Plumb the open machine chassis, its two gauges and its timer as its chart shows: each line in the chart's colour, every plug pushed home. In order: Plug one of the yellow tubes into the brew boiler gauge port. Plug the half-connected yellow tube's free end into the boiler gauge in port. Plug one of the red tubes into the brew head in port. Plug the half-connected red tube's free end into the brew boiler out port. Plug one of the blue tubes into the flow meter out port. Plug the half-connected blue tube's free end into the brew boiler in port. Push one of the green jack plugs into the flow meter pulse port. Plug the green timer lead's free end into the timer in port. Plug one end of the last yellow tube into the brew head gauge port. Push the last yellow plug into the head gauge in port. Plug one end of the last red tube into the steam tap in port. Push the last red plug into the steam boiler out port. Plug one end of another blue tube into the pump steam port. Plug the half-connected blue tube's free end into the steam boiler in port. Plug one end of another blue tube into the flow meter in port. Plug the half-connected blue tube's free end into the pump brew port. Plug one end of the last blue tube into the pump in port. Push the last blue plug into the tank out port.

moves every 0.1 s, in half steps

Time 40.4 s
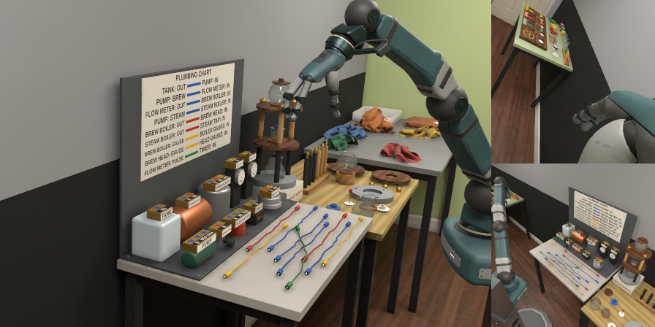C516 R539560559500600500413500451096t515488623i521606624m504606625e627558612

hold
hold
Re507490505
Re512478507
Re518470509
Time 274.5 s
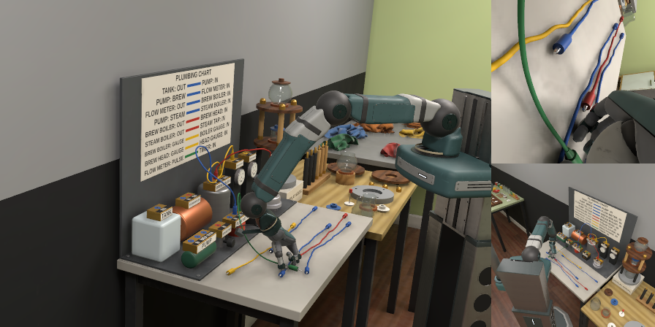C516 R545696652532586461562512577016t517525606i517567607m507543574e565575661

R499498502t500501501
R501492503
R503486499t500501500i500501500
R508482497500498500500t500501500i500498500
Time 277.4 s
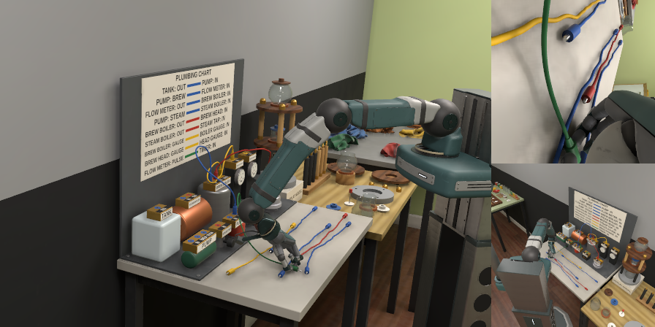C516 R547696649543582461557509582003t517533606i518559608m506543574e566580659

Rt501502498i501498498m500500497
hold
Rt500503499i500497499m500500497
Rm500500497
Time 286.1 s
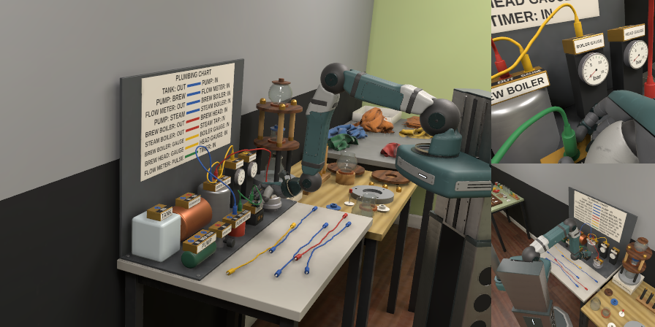C516 R513678740425562478470497595013t519528606i518566607m506544569e574561719

Rm500500507
Rt498500500m499501508
R500500500499502504500m499501506
R503496499496504509500
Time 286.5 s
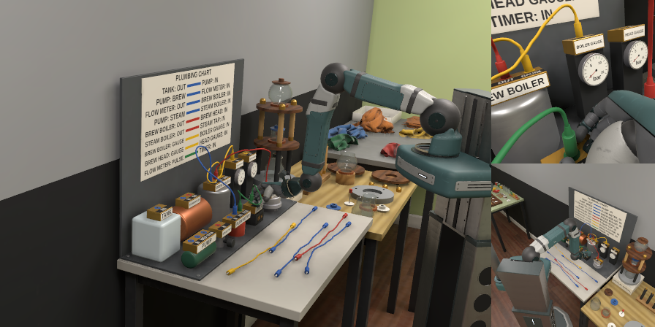C516 R513677740424562478471497596012t517528606i517566607m506544577e574561719

R504492500494506515500t499500501m500500503
R507488498492508521500t500500501m500500503
R509486499491510524500t501500500m500500499
R511484500489510528500m500500497
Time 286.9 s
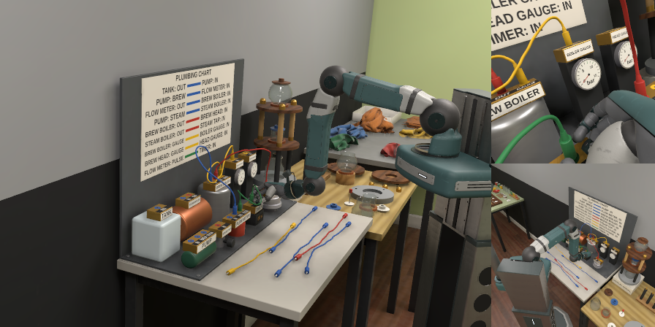C516 R514675740416550480476499597012t517528607i517566608m506543580e574564719

R510484502491508529500
R510486502492508527500m500499498
R507488503492506521500m500500498
R506490502494504517500
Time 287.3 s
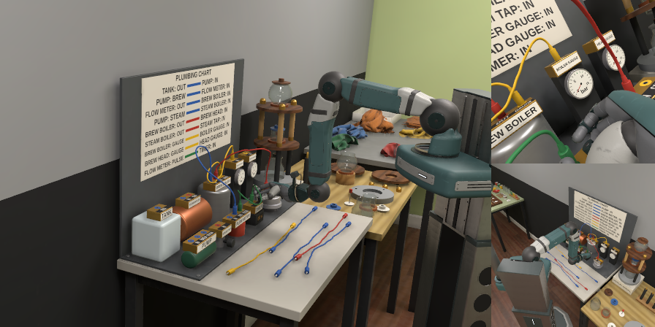C516 R516671740407533482481501598012t517528606i517566607m506543576e573568720

R504492501495502513500m500500498
R502496501497502507500m500500498
R502498501499500504500m500500499
R502500501499500502500
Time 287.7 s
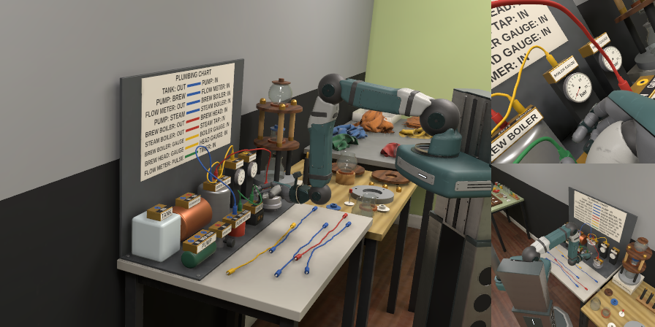C516 R516669741405526483483502598012t517528606i517566607m506543574e573570721

hold
R500500500
R498500499
R493500497
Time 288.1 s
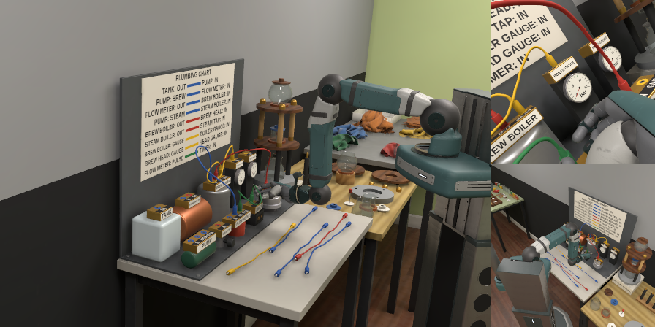C516 R516669741405526483483502598012t517528606i517566607m506543574e573570721

R486500497500498500500
R484498496
R486498497500498500500
R490500498
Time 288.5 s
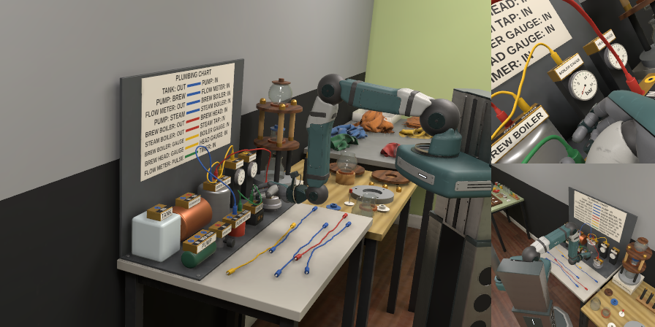C516 R513669740405526482482502598012t517528606i517566607m506543574e573570720

hold
R500500500
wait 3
Rt500505500i500495500
hold
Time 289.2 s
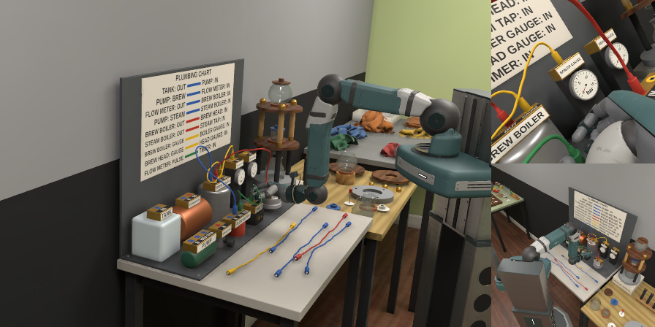C516 R513669740405526482481502598008t517530606i518564608m506543574e573570719

hold
Rt500502500i501495500
Ri501495500
Rt500502500i500495500
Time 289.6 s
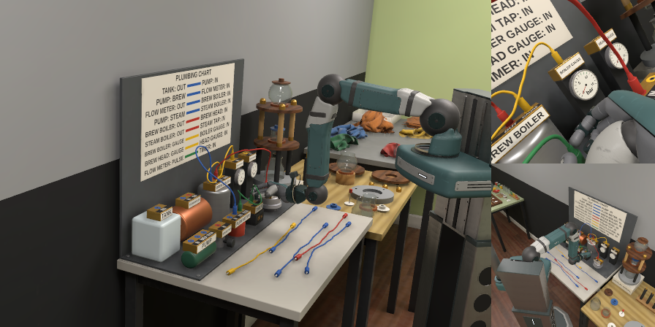C516 R513669740405526482481502598002t517533606i519558608m506543574e573570719

Rt500503500i500495500
Rt500503500i500495500
Rt500503500i500499500
Rt500499500i500499500
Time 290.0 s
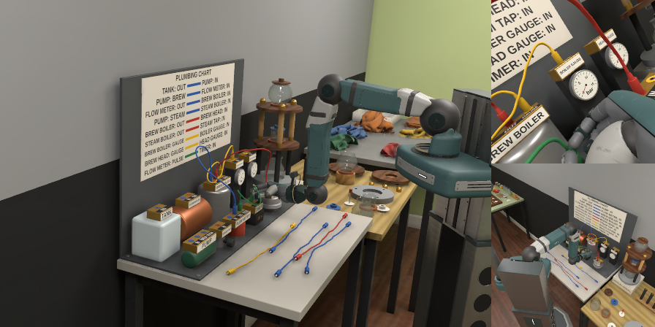C516 R513669740405526482481502598000t517536607i519555609m506543574e573570719

Rt501500499i501497498m500500499
Rt501502498i501495497m500500497
Rt500505497i501494496
Rm500500497
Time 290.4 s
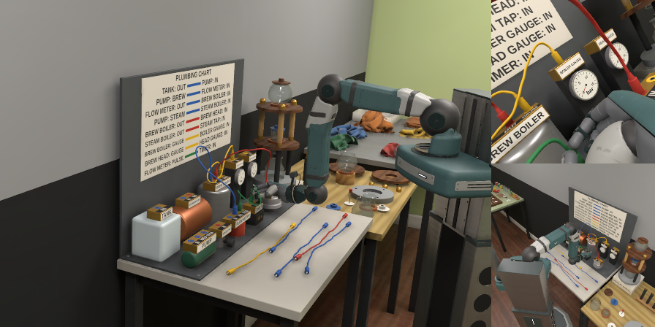C516 R513669740405526482481502598000t518535606i519554608m506543571e573570719

Ri501494497m500500497
Rm500500497
Rm500500497
Rm500500497
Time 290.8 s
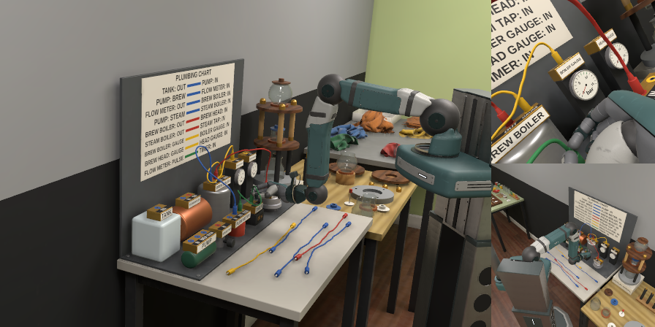C516 R513669740405526482481502598000t518535606i519554608m506543568e573570719

hold
R500502500t501511494i502489493m500501498
R501508498t502517490i504483489m500501498
R501512498t503520487i504481486m500501498
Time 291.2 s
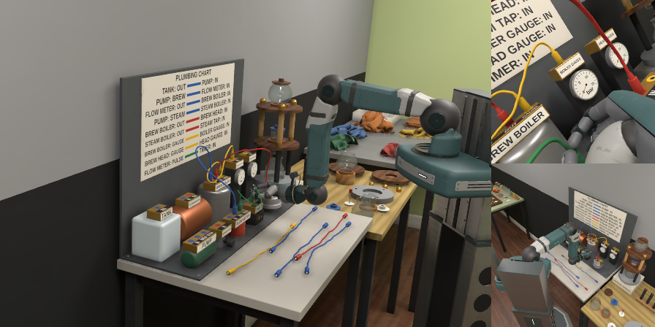C516 R513669740405525481481502598000t518536606i520553608m506544565e572570719

R501516498t502521487i503481485m500501498
R501520496i504481485
R502522494
R504524495499500497500m500500499
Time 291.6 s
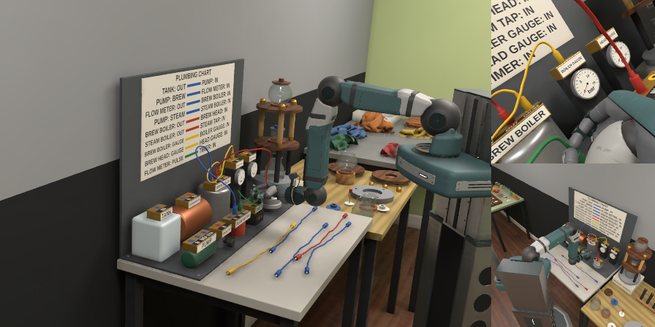C516 R512670740405525481481501598000t519538605i519553608m506545563e572572719

hold
hold
hold
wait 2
R506520496
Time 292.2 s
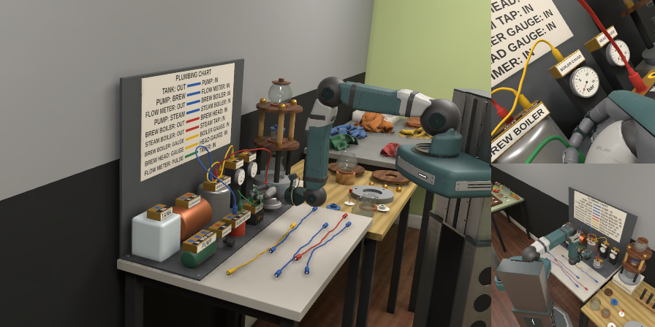C516 R512671740405525481481501598000t519538605i519553608m506545563e572572719

R505524498
R505526498
R505530498
hold
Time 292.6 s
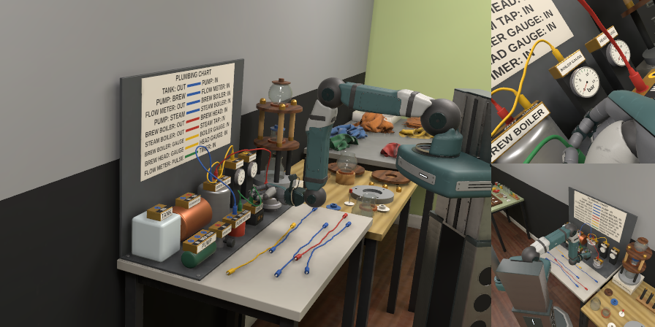C516 R512671740405524481481501598000t519538605i519553608m506545563e572573719

hold
R505518498
R503508497
R503500499
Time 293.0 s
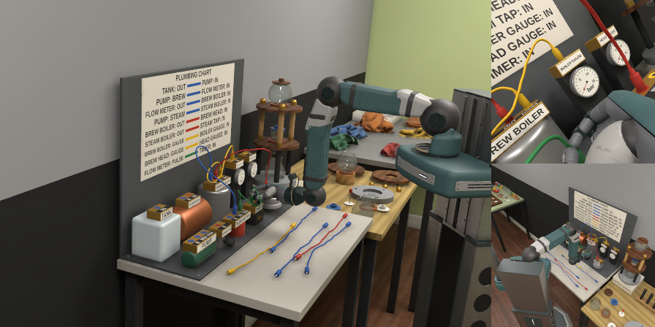C516 R512671740405526481481502598000t519538605i519553608m506545563e572572719

R500494500
R500492500
hold
hold
hold
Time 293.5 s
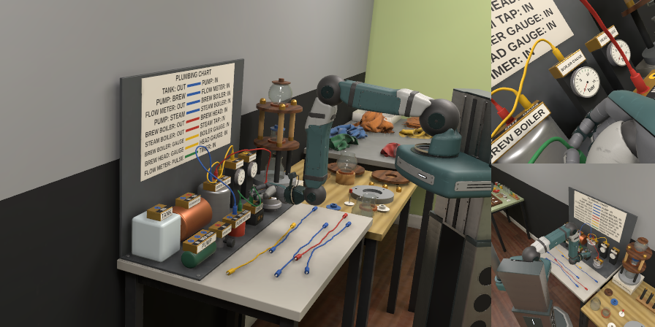C516 R512670740405526481481502598000t517538605i519553608m506545563e572571719

hold
hold
R502496501
R502494501
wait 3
R502502501
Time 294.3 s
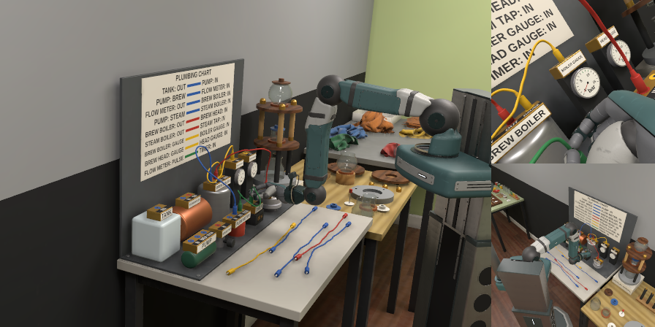C516 R512670740405526481481502598000t516538606i519553608m506545563e572571719

R504510500
R504516500
R506520500
R507526498
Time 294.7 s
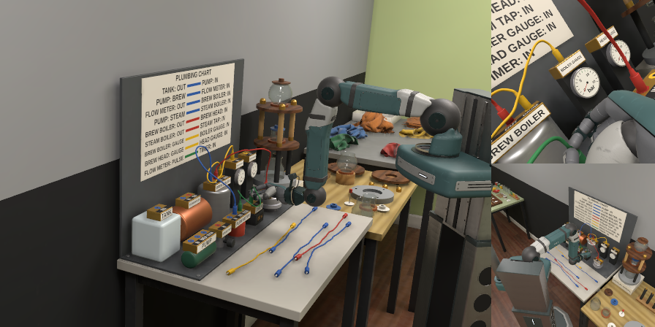C516 R512670740405525481481501598000t518538605i519553608m506545563e572572719

R508530497
R508536495
R510540495
hold
